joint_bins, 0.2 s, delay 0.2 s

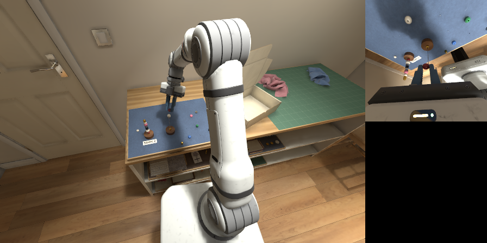R joints -12 29 96 19 80 30, 501 164 954, -45 23 -87, -43 -90 -1, 17. Torso joints 429. Camera 0 144 1456, 63 -6 -77, -9 -100 0

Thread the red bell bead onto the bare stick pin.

128 127 130 128 127 128 22 128
